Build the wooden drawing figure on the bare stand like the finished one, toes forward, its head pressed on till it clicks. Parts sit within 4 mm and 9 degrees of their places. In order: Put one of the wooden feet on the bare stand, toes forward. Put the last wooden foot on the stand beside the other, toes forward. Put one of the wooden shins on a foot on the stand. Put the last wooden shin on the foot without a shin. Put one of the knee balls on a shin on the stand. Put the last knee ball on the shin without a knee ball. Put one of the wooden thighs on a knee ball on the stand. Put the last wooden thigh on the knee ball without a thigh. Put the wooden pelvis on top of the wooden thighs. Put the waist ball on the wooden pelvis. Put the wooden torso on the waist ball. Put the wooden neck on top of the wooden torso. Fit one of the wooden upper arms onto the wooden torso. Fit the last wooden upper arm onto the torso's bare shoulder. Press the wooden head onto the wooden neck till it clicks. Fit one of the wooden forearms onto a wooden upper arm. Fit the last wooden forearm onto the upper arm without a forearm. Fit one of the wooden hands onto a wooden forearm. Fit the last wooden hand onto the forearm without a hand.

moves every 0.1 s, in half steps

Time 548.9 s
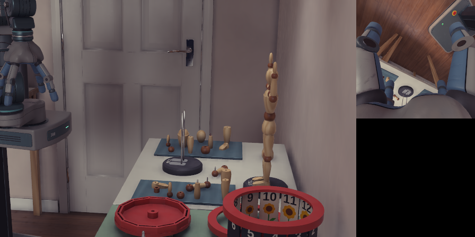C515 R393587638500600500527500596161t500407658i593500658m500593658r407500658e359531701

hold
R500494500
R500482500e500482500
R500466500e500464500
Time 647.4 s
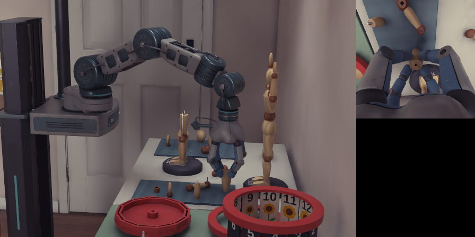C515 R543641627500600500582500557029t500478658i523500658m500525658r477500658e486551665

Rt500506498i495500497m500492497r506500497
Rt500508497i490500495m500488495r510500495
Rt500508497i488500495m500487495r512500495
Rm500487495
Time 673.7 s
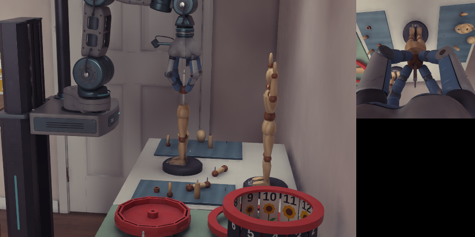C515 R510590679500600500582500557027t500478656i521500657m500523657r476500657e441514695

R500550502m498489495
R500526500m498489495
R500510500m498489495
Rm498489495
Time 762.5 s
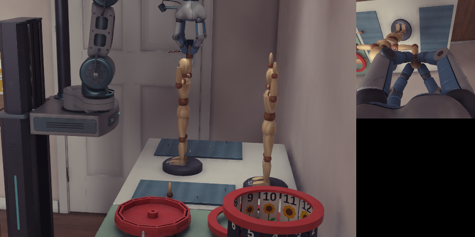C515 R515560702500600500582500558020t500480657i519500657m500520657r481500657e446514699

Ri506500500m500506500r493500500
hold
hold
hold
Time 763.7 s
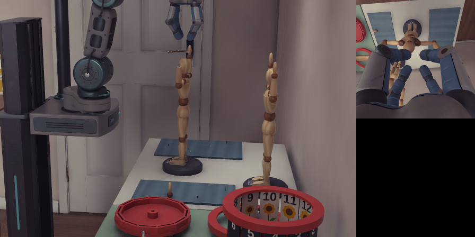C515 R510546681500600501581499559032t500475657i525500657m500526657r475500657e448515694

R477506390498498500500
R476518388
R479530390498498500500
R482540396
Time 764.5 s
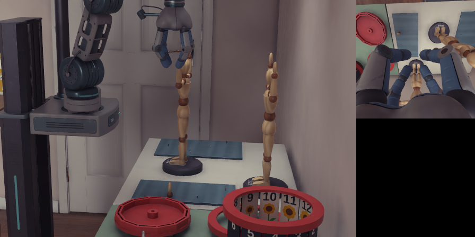C515 R502564638500600501579500561032t500475657i525500657m500526657r475500657e446519679

R491584426
R495590434498498498500
R498596443498498498500
R499602449
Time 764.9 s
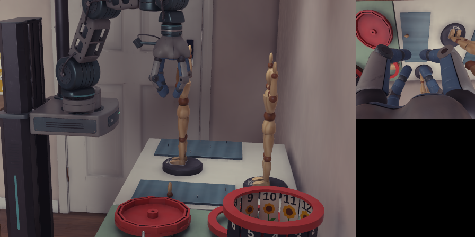C515 R501583625500600500578500562032t500475657i525500657m500526657r475500657e446522672

R499606458498498500500
R500608464
R503610473498498498500
R504612477496498499500
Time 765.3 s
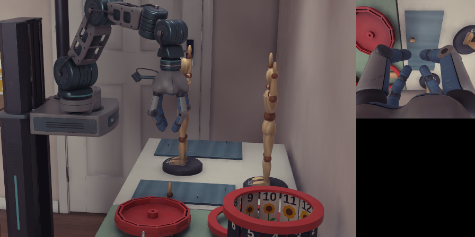C515 R501606617500600500577500563032t500475657i525500657m500526657r475500657e449527666

R505612483494496499500
R506612489494498499500
R505612495494498499500
R504606497494500499500e517536483
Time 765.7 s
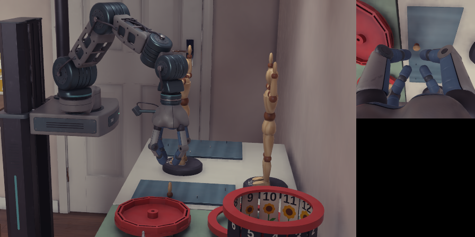C515 R501630614499600496576503565032t500475657i525500657m500526657r475500657e454533662

R504582501
R500552502496500499500
R502524502
R500508502
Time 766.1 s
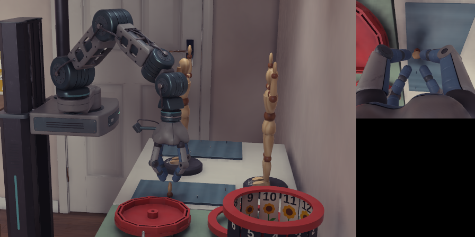C515 R501640614500600494576504564032t500475657i525500657m500526657r475500657e456538659

hold
hold
R500516502
R500534502500502500500
R500544500
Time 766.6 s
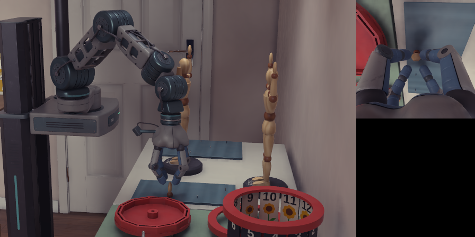C515 R501643614500600494577504564032t500475657i525500657m500526657r475500657e457539659

R500540500
R500524500
R500510500
hold
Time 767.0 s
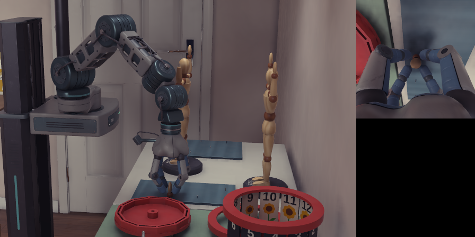C515 R501649614500600494577504564032t500475657i525500657m500526657r475500657e458542657

hold
Rt500503500i496500500m500495500r504500500
hold
hold
Rt500503500i496500500m500495500r504500500
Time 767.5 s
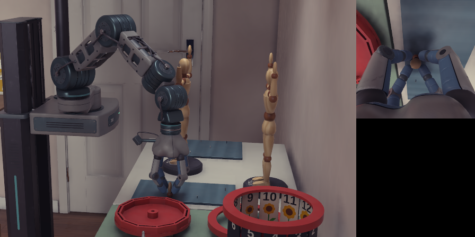C515 R501649614500600494577504564025t500477657i521500657m500521657r478500657e458542657

Rt500503500i496500500m500495500r504500500
Rt500503500i496500500m500495500
Rt500503500i496500500m500495500r504500500
Rt500503500i496500500m500495500r504500500
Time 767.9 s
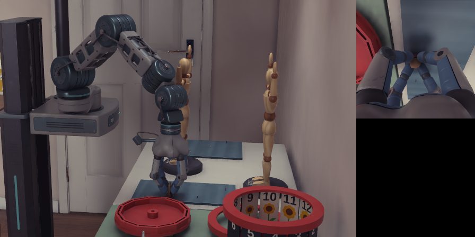C515 R501649614500600494577504564017t500481657i517500657m500516657r482500657e458542657

Rt500503501i496500501m500495500r504500501
Rt500504501i501500500m500500499r504500500
Rt500500499i497500499m500497498r502500499
Rt500503497i492500495m500492495r506500496
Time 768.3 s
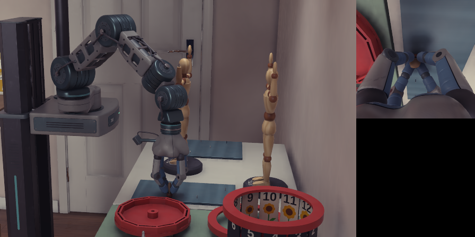C515 R501649614500600494577504564014t500483658i517500658m500515658r484500658e458542657

Rt500505496i487500494m500487494r510500494
Rt500504498i491500495m500491496r508500496
hold
hold
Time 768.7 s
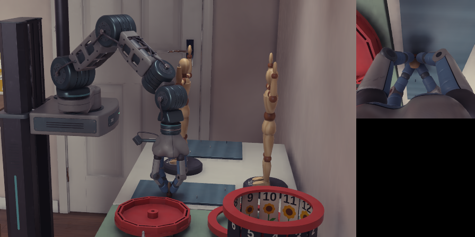C515 R501649614500600494577504564012t500483656i515500657m500514657r485500657e458542657

R500482500t500504498i491500496m500491496
R500462500
R500432500t500505498r508500496
R500410502502500500500i490500495
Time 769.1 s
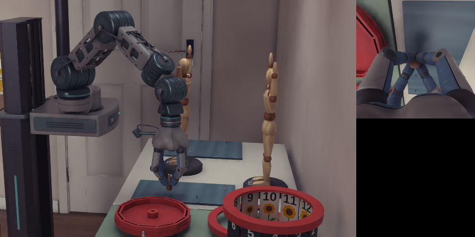C515 R501641614500600494577504564012t500483656i515500657m500514657r485500657e456538659

R505394503504500499500m500490495r509500496
R507390507506500501500t500506497i488500494m500489494r510500495
R510390512508502501500
R511392516508504501500e488482514
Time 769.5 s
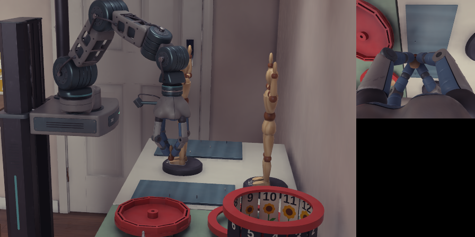C515 R503618616500600497577501563011t500483656i515500657m500513657r485500657e452530664

R512392522506506501500e491484516
R513392526
R513394530500504502500
R514396534500506502500
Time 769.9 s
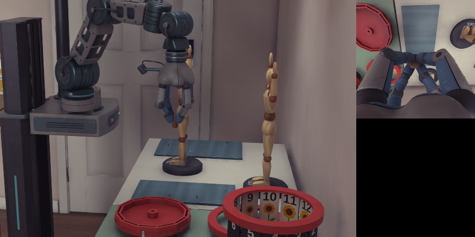C515 R505595621500600499580500561011t500483656i515500657m500513657r485500657e451526668

R513398540500506500500
R512398545502504500500
R509402553e512478534
R508406557500502502500e512478536
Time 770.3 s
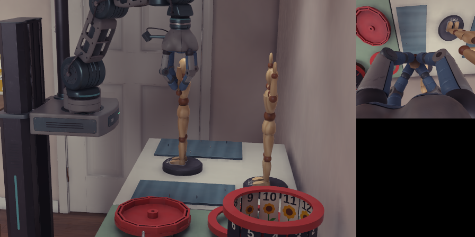C515 R507574630501600500581500558011t500483656i515500657m500513657r485500657e452521675

R506414568
R503422575
R498438582
R496458582
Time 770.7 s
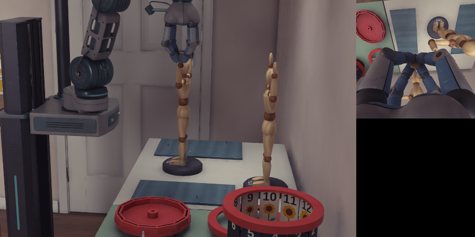C515 R508557646500600499582500558011t500483656i515500657m500513657r485500657e451517684

R495484562
R497502539
R499508516
hold
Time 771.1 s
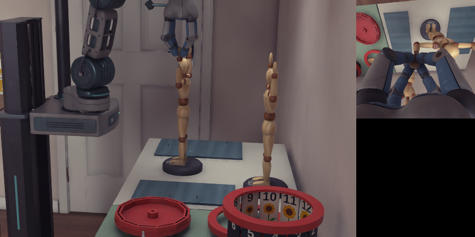C515 R507556655500600499582501558011t500483656i515500657m500513657r485500657e448516688

hold
hold
R498502500
R498506500
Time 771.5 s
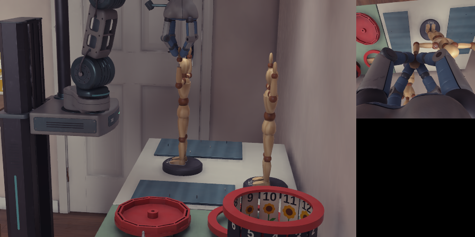C515 R507556655500600500582500558011t500483656i515500657m500513657r485500657e448516688

R498510500
R498512500m501489495
R500512502
R500510502
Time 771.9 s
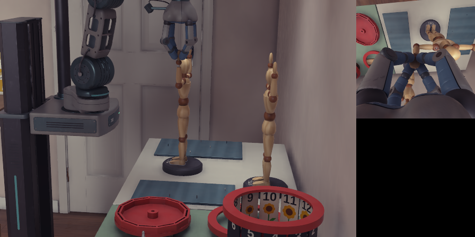C515 R507558656500600500582500558011t500483656i515500657m500513657r485500657e447515689

R500510502
R500508502
Ri488499493m501489494
R500502500m501489494
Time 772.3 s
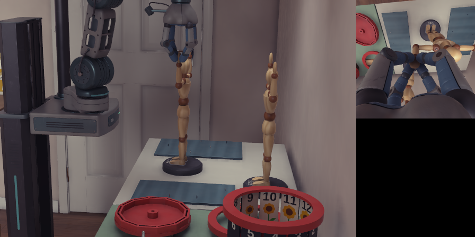C515 R507560656500600500582500558011t500483656i515500657m500513657r485500657e446515689

Rm501489495r510499495
R500500500i488499494m501490495r510499495
Ri488499494m501490495r510499495
Rt500503499i493500497m501494497r506500497
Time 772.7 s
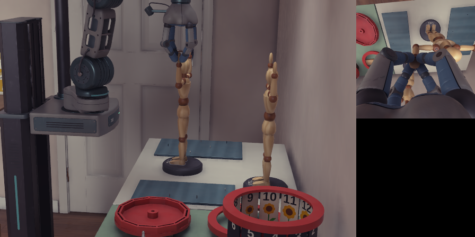C515 R507560656500600500582500558011t500483656i515500657m500513657r485500657e446515689

Rt500501500i499500500m500499500r501500500
Rt500498500i502500500m500502500r498500500
Rt500496500i504500500m500504500r496500500
Rt500492500i508500500m500511500r492500500
